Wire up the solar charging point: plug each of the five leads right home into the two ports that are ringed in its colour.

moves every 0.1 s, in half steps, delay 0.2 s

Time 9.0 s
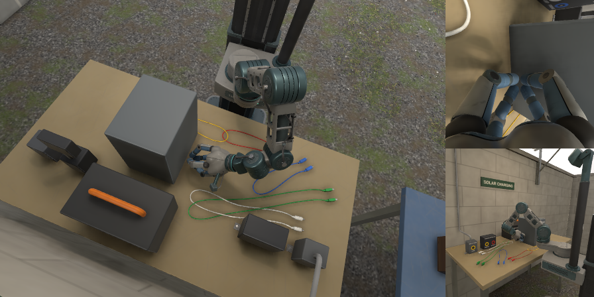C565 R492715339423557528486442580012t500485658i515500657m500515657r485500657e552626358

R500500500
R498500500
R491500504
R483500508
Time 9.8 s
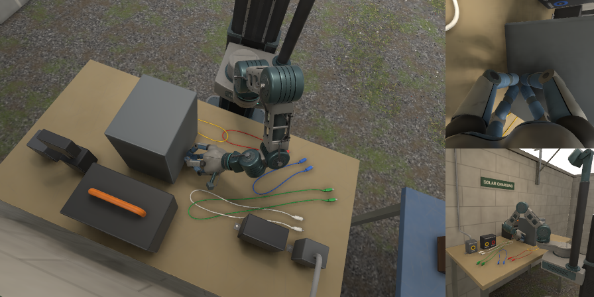C565 R489715340423557528485442580012t500485658i515500657m500515657r485500657e550626358

R482500509
R472500513i501500501m500501501
R463500517m500502502
R451502526i504500503m500504503
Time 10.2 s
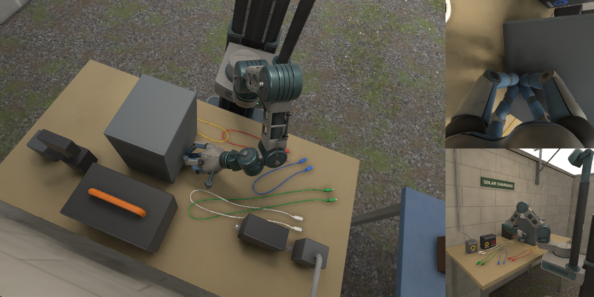C565 R487715341423558527484442580009t500485658i513500655m500512655r485500657e548625359

R434502535m500506504
R419502540i507500505m500508505
R407502547i510500506m500511506
R409502549i510500506m500511506
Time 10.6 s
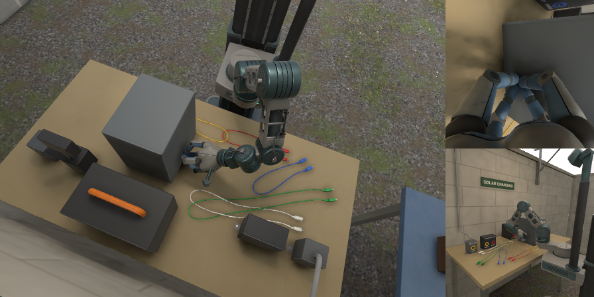C565 R483714342422558525483442580005t500485658i509500654m500509654r484500657e545623360

R422502544500506502500i510500505m500509504
R441502535i511500505
Ri513500506m500510504
Ri515500507m500511505
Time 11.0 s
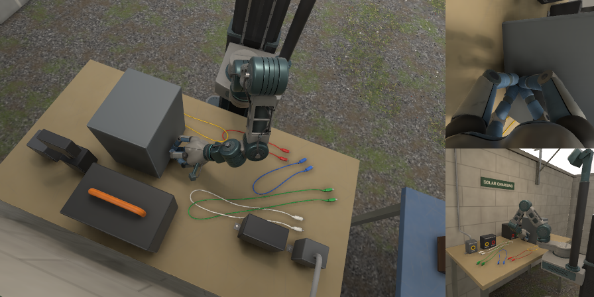C565 R473715347422558525483442580006t500485658i510500653m500509653r484500657e538622362

Ri516500508
Ri518500509m500512506
R474500521i519500509
Ri521500510
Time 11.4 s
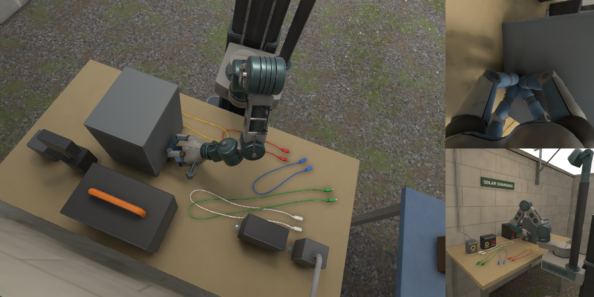C565 R471715348422558526484442580006t500485658i510500653m500510653r484500657e537622362

Ri522500510m500513506
Ri523500510m500514506
R481500515i524500509m500514506
Ri524500509m500514506
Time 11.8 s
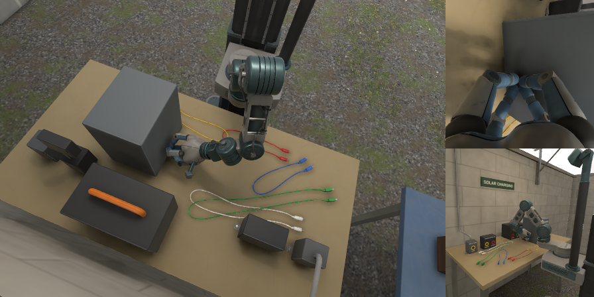C565 R471715348423558526484442580008t500485658i511500655m500512655r484500657e537622362

Ri524500509m500514506
R482500511500502500500i525500509m500514507
hold
R485500508i523500508m500512506
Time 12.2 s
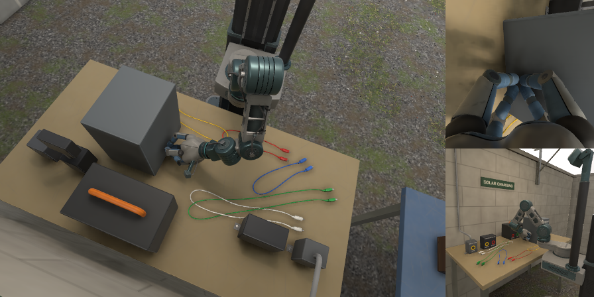C565 R470715349423558527485442580011t500485658i513500657m500514656r484500657e536622362

hold
Rm500511505
Ri520500506
Rm500508504
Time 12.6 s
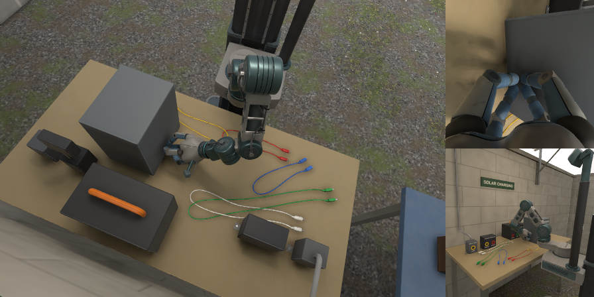C565 R470715350423558527485442580013t500485658i517500659m500517659r484500657e536622362

Ri517500505
Rm500506502
Ri514500504m500505502
R491498504i512500503m500504501
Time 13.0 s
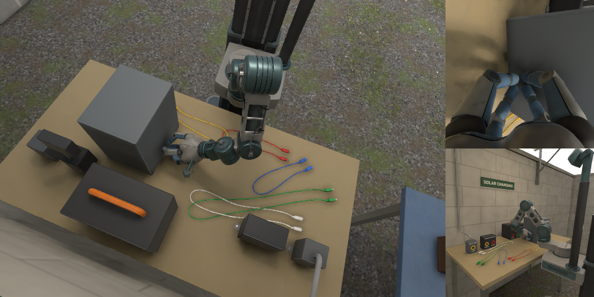C565 R469715350423558527485442580015t500485658i520500660m500519660r484500657e536622362

Ri511500502m500503500
Ri509500502m500502500
Ri508500502m500501500
Ri507500502m500500499
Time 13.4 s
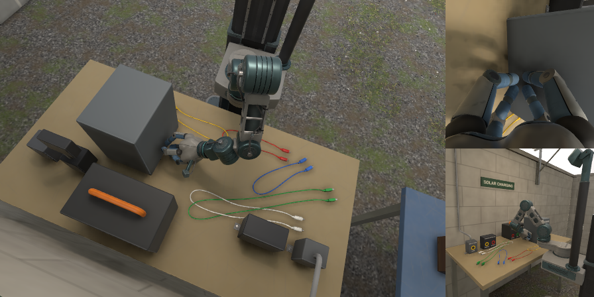C565 R469715350423558527485442580016t500485658i521500660m500519660r484500657e535622362

R493498504i505500501m500499499
R484498510i504500501m500497499
R473498517i503500501m500497499
R459498524i503500501m500497498
R444498534i504500502m500499499
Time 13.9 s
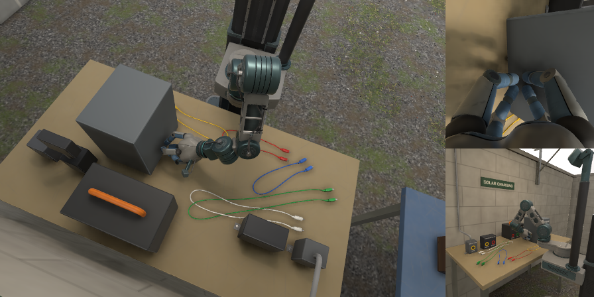C565 R467715350423558526484442580013t500485658i519500658m500516658r484500657e534621362

R429500546i506500503
R415502558
R403502565i512500507m500507504
R395502569502510501500i515500509m500509505
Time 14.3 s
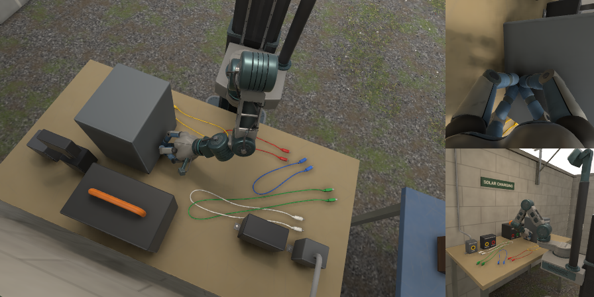C565 R463714351422558524481443580006t500485658i510500653m500509653r484500657e530620364

R406502560i516500509
R422502550i518500509
R434500541i520500510m500508505
R437500538i521500510m500510505
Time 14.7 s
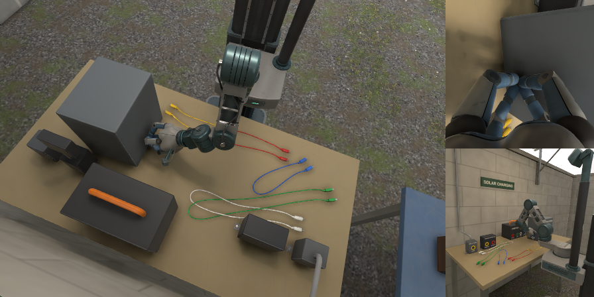C565 R448715360423558526483442580006t500485658i510500654m500510654r484500657e519620367

R448502533i523500510m500509505
Ri525500510m500510505
Ri527500511
Ri528500511m500511505
